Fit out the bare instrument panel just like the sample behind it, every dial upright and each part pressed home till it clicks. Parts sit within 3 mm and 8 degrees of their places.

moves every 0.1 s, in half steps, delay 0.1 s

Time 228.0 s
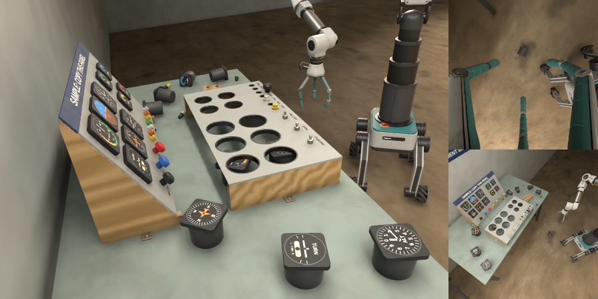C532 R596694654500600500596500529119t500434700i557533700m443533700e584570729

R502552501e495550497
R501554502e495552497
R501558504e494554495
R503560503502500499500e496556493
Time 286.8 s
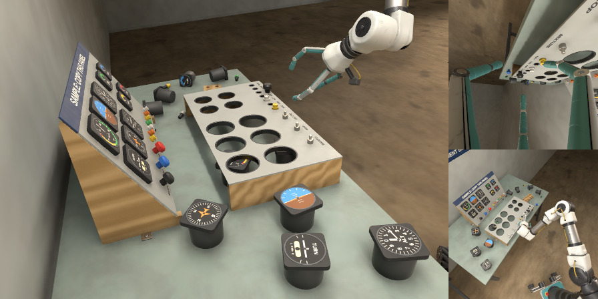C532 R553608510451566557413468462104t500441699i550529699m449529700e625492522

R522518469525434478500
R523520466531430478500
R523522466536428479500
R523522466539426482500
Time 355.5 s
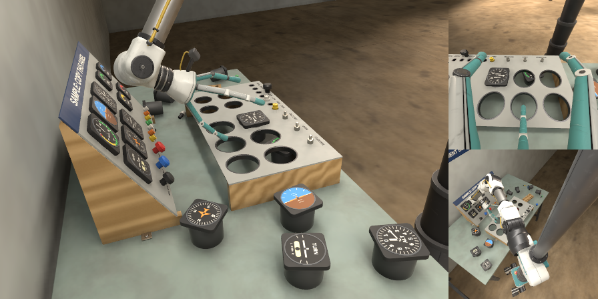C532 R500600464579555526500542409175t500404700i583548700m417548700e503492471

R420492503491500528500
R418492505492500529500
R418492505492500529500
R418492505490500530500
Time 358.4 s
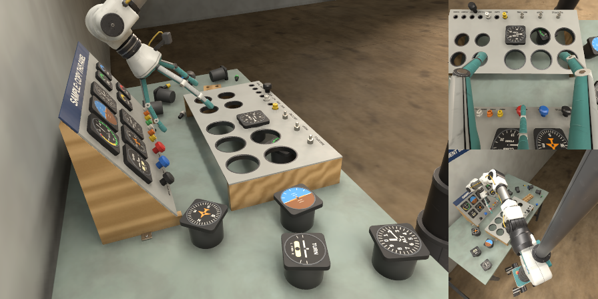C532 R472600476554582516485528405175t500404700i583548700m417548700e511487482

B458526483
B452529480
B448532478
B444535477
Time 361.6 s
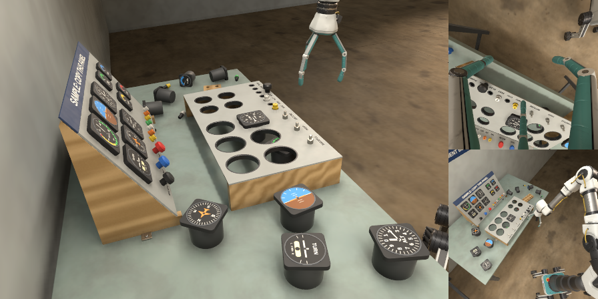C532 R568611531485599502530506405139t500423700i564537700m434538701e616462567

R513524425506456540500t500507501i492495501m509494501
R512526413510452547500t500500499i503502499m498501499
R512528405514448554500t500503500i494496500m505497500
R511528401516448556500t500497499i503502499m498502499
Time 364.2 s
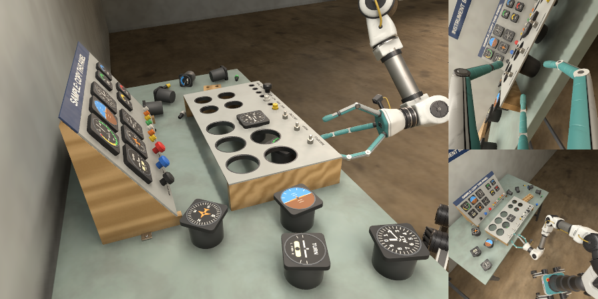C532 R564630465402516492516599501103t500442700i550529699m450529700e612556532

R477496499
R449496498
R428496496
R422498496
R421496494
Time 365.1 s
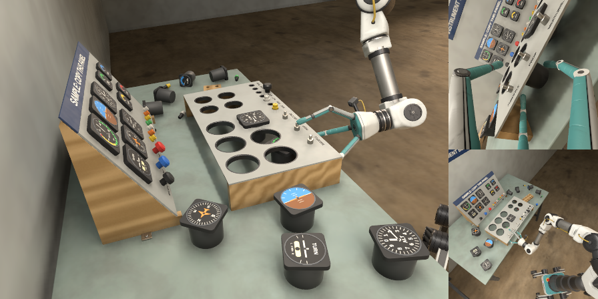C532 R543630464402516492516599501103t500442700i550529699m450529700e609552530

R432496495t500503500i497499500m502499500
R451496496t500508500i493496500m507496500
R472498498t500512500i490494500m510494500
R489500499t500512500i490494500m510494500
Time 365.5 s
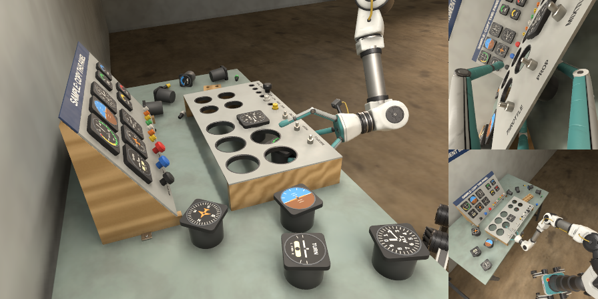C532 R532630463402516492516599501092t500448700i545526699m454526700e608550529

R498500501t500501500i499500500m501500500
R500500500t500503499i491495499m510496499
R504500501t500513497i478488496m522488496
R514500504t500525495i465481492m535481492
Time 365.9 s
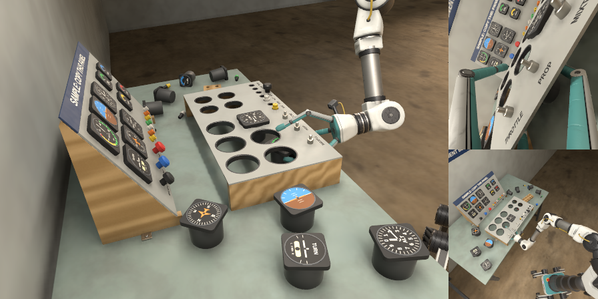C532 R531630463402516492516599501081t500457699i543523699m457523700e608551528

R525498507t500520495i463482491m536482491
R541492511501500502500t500508499i466486493m534486493
R553490516t500482505i492503501m509502501
R564490519t500478506i491503501m511502501
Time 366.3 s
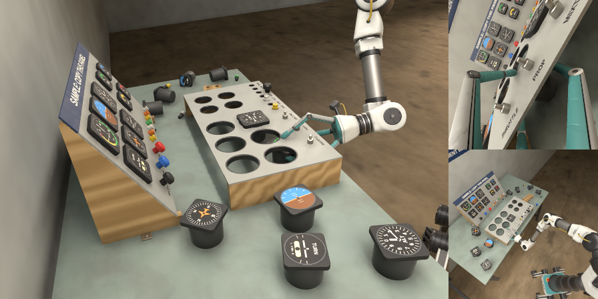C532 R534631464402516492516599501063t500476696i541517699m457518699e609551530

R566492518t500485503i489503500m513502500
R566496518t500498500i487500499m516499499
R566498518t500503499i486498498m517498498
R566498518i484498498m519498498
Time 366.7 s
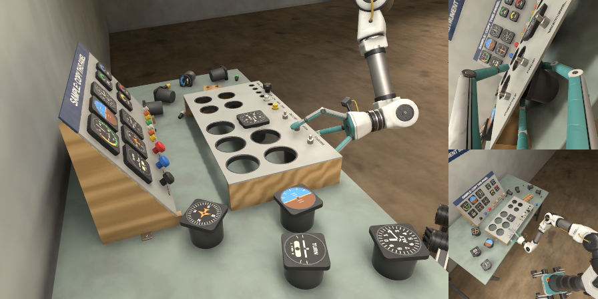C532 R544630467402516492516599501079t500458700i542522701m457522701e610551532

R561498517t500503500i494501499m507502499
R546498514t500505500i498501499m502502499
R529496508t500505500i498501499m501502499
R516494504t500505500i499501499m501502499
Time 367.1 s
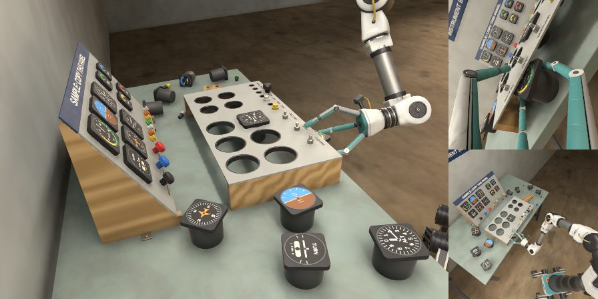C532 R553630469402516492516599501077t500464699i543523700m456524700e611552534

R509492502i495499499m506499499
Rt500510498i483492498m517491498
Rt500519494i470484494m530483494
Rt500523493i462479491m538479491
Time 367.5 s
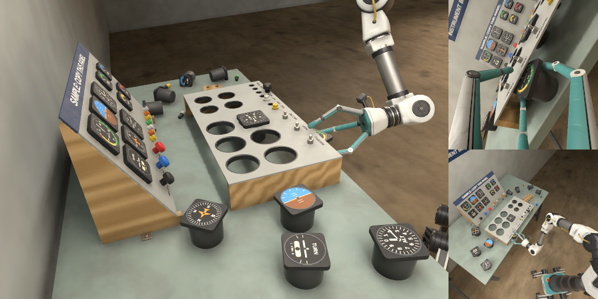C532 R554630469402516492516599501069t500474698i542523699m457523699e611552535

hold
Rt500508497i462487491m538487491
Rt500506498i462490491m539489491
Ri461491491m539490491
hold
Ri461491491m540490491
Ri461492491
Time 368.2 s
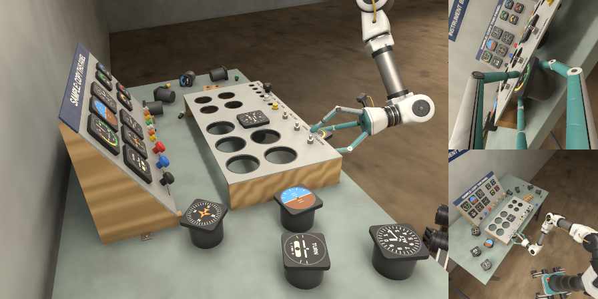C532 R554630469402516492516599501056t500485694i541515699m458516699e611552535

Ri460492491m540491491
hold
Rt500505498i460492490
Rm541491491
hold
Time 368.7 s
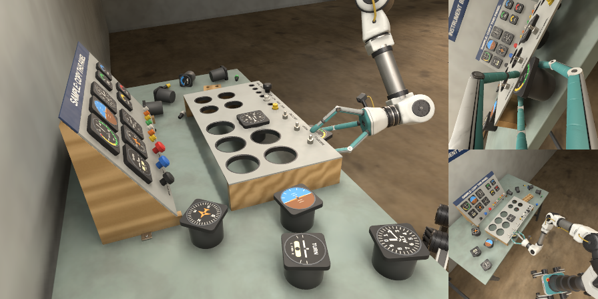C532 R554630469402516492516599501056t500485694i541515699m457516699e611552535

R504496501t500505499i459492491
Ri459492490m541492491
Ri459493490
Rt500504498
Rm541492491
Rt500504499i460493491
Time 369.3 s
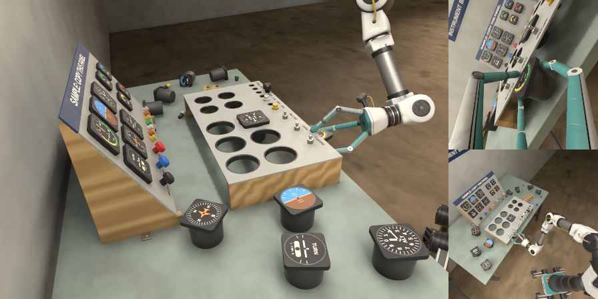C532 R554630469402516492516599501057t500485694i541516699m457516699e611552535

Rm541493491
Rt500504499
hold
Rt500503499i459493490
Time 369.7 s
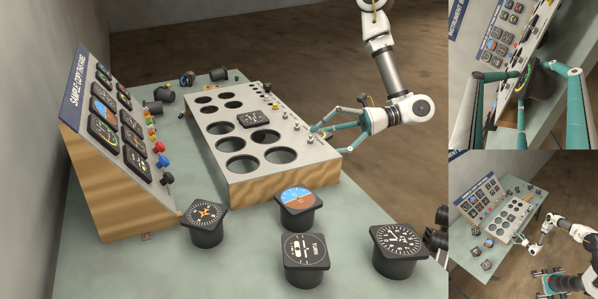C532 R554630469402516492516599501057t500485695i541516699m458517699e611552535

Ri459494490
hold
Rm541493491
hold
R509496502
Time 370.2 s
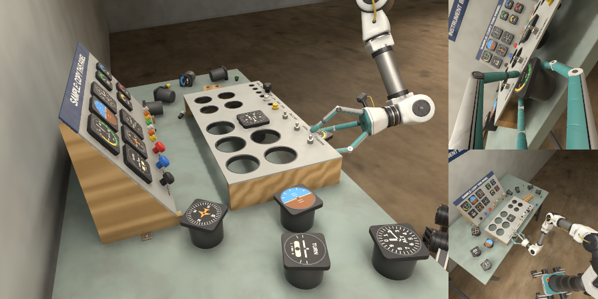C532 R554630469402516492516599501057t500485695i541518699m458517699e611552535

R523498506t500502499
R536498510m541493491
R548500513e503504503
R554498513
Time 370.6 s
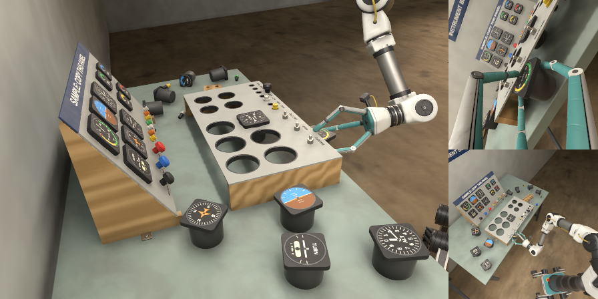C532 R558630471402516492516599501057t500486694i541518699m458517699e611553535

R555496515t500506498i463485491m537486491
R557494517
R559494518
R563486509t500499500i466490492m534489493
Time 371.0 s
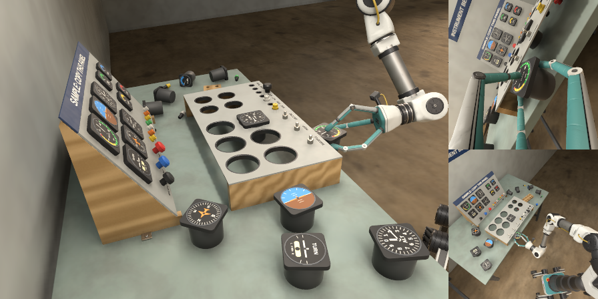C532 R567630473402516492516599501053t500489693i541515699m458516699e613554536

R569466488i466491493
R574448460m533490493
R573438430t500503499i464489492m536489492
R559442412e502522449
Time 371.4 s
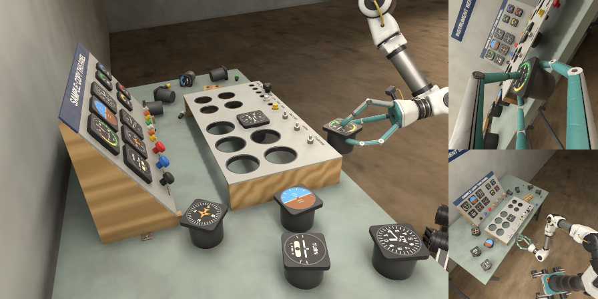C532 R578624469402516492516599501054t500488693i541515699m458515699e614556535

R534460404i463489491m537489492
R510476399
R494490387
R486494381
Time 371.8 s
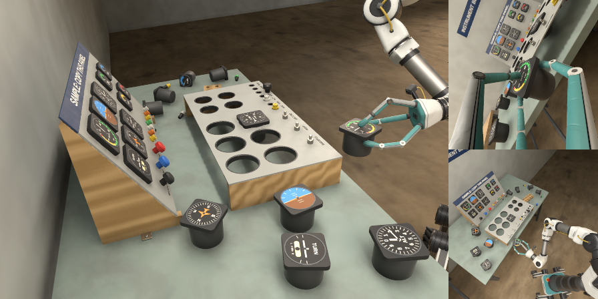C532 R582620453402516492516599501054t500489693i541515699m458515699e615561524

R485496386t500502500i463489492
R483496392
R475500393i464490492m536489492e510508422
R459508389t500501500i465491493m535490493e511506416
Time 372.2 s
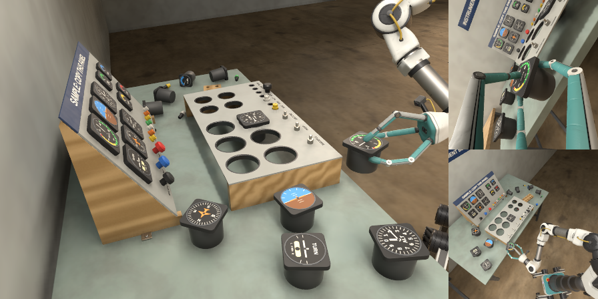C532 R578620434402516493516599501054t500489693i541515699m458515699e617565511

R433520384t500499500i466491493m534491493e513502411
R419532395i467492493m533491493
R421540415i468492494m532492494
R441544442t500501500i466489493m534490493
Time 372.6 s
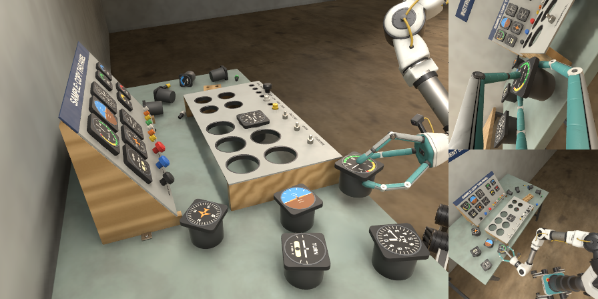C532 R566625416401515493515599501055t500488693i541515699m458515699e621566496

R466542468t500503499i464488492m536488492
R486536487t500499500i468488493m532488493
Rt500483504i484497498m517496498
Rt500462507i503508501m498507501
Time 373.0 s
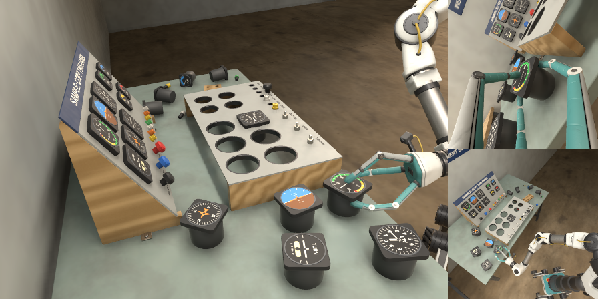C532 R562632412402516492516599501058t500482695i541514699m457515699e625568491

Rt500459505i511512501m490512501
Ri511513500m490513500
Ri507510500m494510500
Ri501504500m500504500
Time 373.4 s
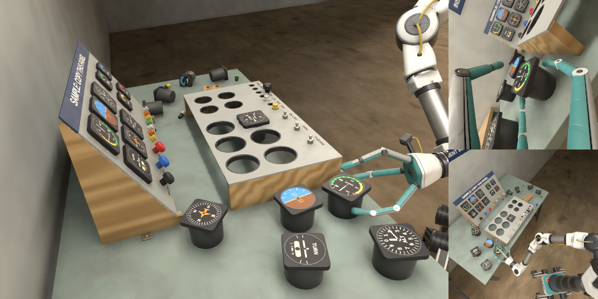C532 R562632412402516492516599501106t500442700i552529700m448529700e624568491

Ri499501500m501500500
R504498501
hold
R504498501
R506496500
R521496502
R554494505
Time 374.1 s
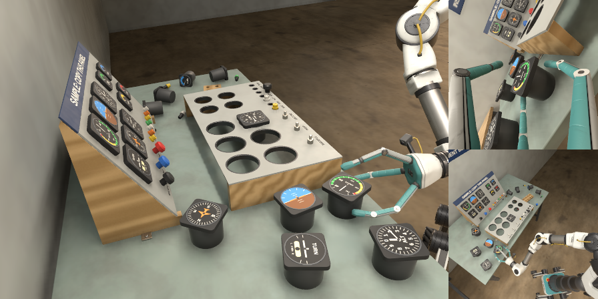C532 R562632412402516492516599501105t500442700i552530700m449530700e625568491

R581492507
R596490507
R585490506
R560494505
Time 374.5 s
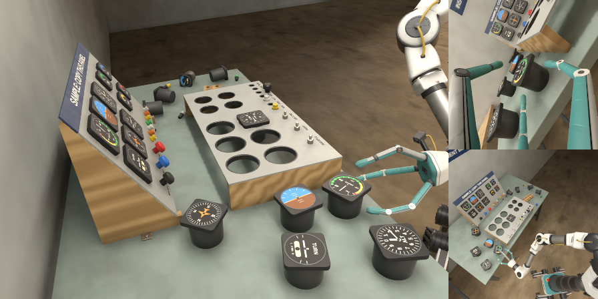C532 R574631413402516492516599501105t500442700i552530700m449530700e627570492

R534496502
hold
hold
R504498501
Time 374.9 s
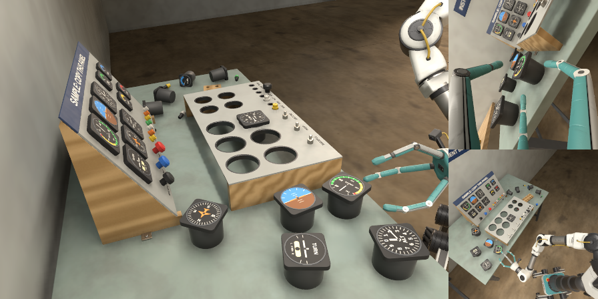C532 R580631414402516492516599501105t500442700i552530700m449530700e628571492

hold
hold
R502470501e480486504
R502442501
R500422500
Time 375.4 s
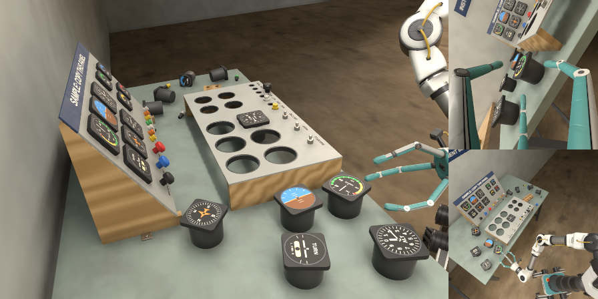C532 R580628414402516492516599501105t500442700i552530700m449530700e626570493

R502420499t500496500i502501500m498501500
R502418501t500494500i505503500m495503500
R502420499t500495500
R502438499
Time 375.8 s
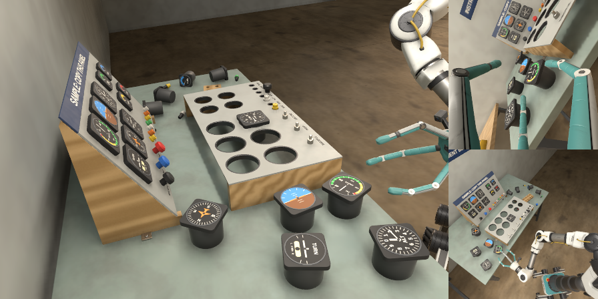C532 R580615414402516492516599501115t500436700i556532700m445532700e621566496

hold
hold
hold
hold
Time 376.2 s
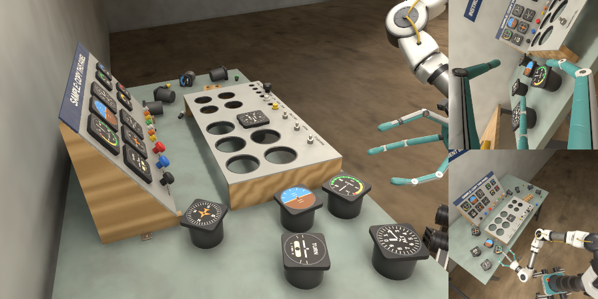C532 R580611414402516492516599501116t500436700i556533700m444532700e619564496

hold
B504499503
B514496513
B528491526
B541486539
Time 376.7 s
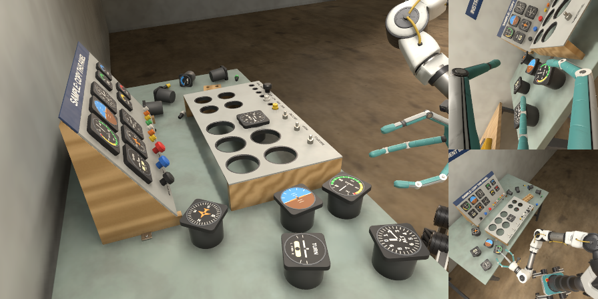C532 R579610404402516488515599502116t500436700i556533700m444532700e615564488

B550483547
B555482552
B555483551
B550485547
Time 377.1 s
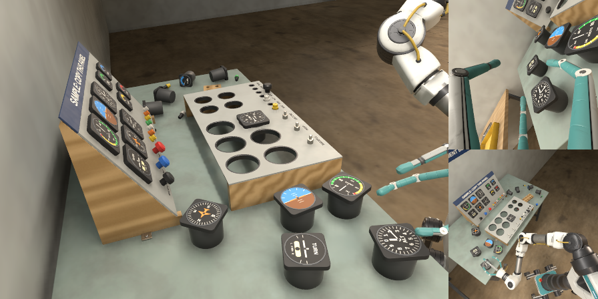C532 R573611368405516474516599504116t500436700i556533700m444532700e598564456

B540488538
R511492503 B527491526
B512496512
hold
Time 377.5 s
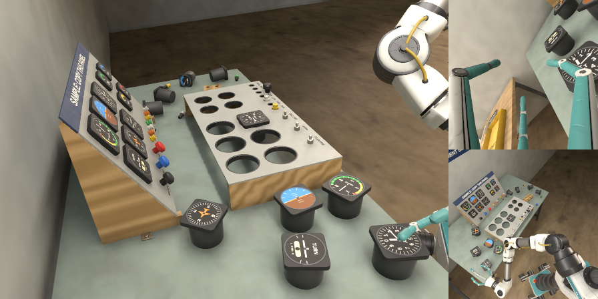C532 R574611346407516467515599505117t500436700i556533700m444532700e591565436

hold
hold
hold
hold
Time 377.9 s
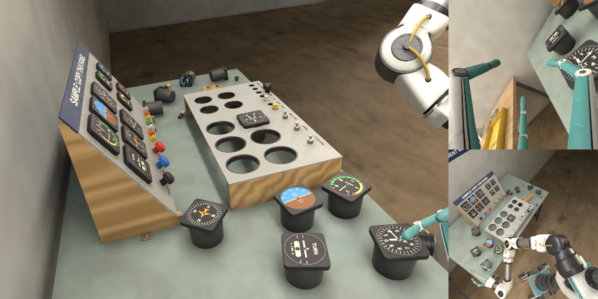C532 R575611347407516467515599505117t500436700i556533700m444532700e592565437

hold
hold
hold
hold
R496496528501502483500
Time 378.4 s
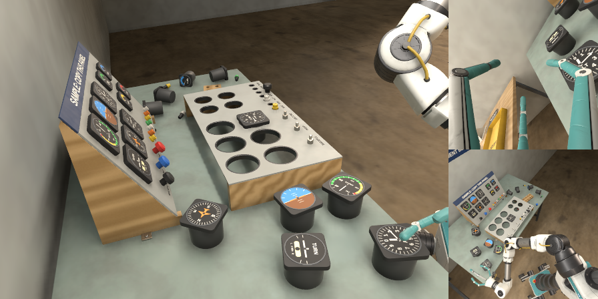C532 R575611347407516467515599505117t500436700i556533700m444532700e591564437

R486494558502504464500
R477492590504506443500
R471492607505508432500
R472490604506508434500
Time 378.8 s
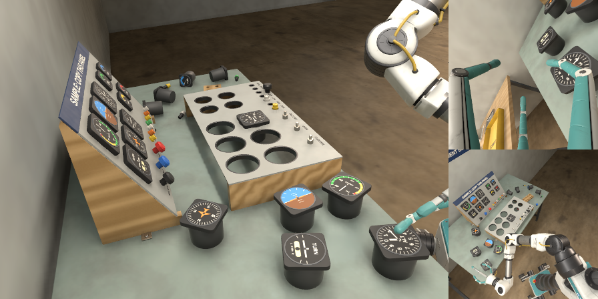C532 R572612356412536469535593506117t500436700i556533700m444532700e581559450

R476490595505508440500
R479492583507510446500
R479494579508510448500
R477494584509512445500
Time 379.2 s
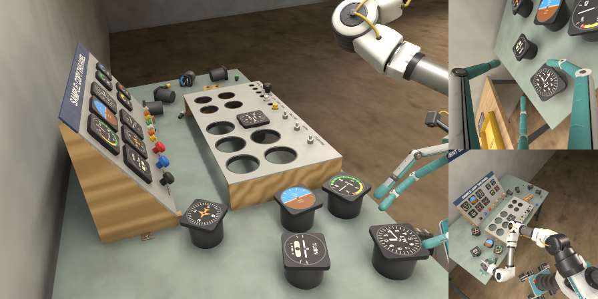C532 R568614372428564474565576507117t500436700i556533700m444532700e570548466

R474494589508512443500
R475494585509512447500
R477494578508512450500
R476498582511514447500
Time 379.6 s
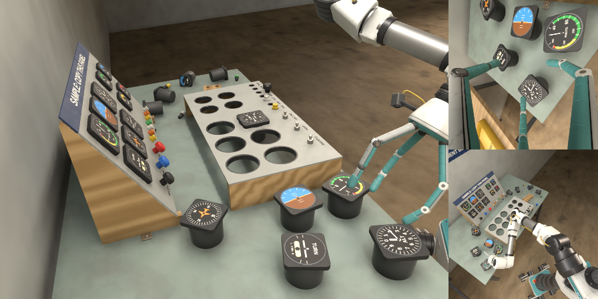C532 R565615386449584482585552505117t500436700i556533700m444532700e563531480

R471498592514516442500
R466500598517518439500
R467502595516518441500
R474510576513516450500
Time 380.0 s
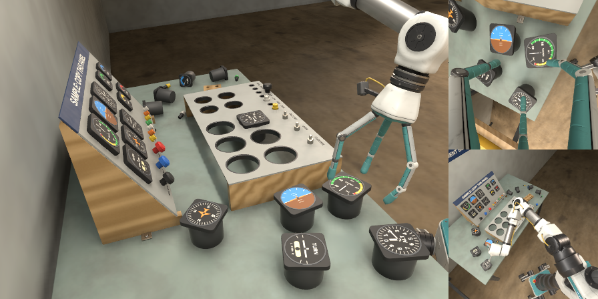C532 R562616402477597493597523501117t500436700i556533700m444532700e559511491

R481518558510512462500
R490520538507508475500
R497514524504504484500
R501508512
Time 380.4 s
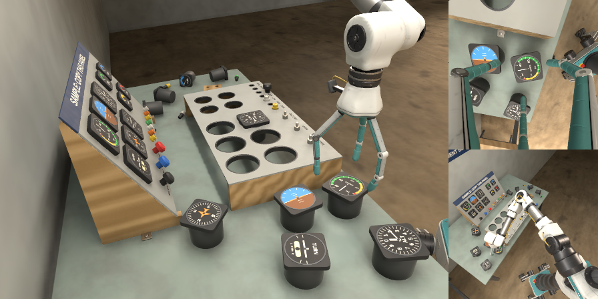C532 R560619411498600499600502495117t500436700i556533700m444532700e559505494

hold
R501500504502500499500
hold
R502498501
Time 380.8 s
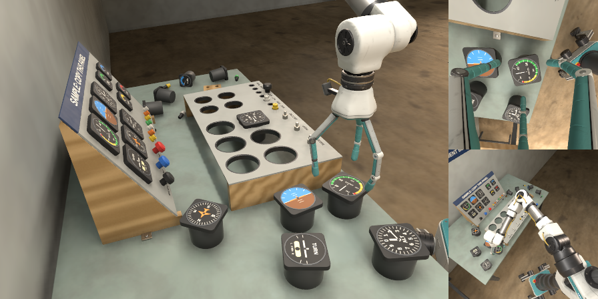C532 R560620412500600500600500494117t500436700i556533700m444532700e559505494

hold
hold
R503516503500504500500
R501536504500508500500
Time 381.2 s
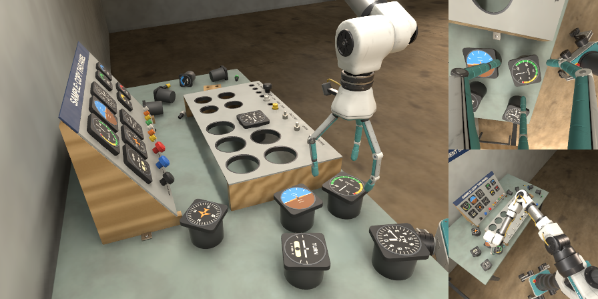C532 R560621412500600500600500494117t500436700i556533700m444532700e559505494

R501550504
R502552501t500502500i498499500m502499500
R502536501t500508500i493496500m507496500
R504522501t500511500i490494500m510494500
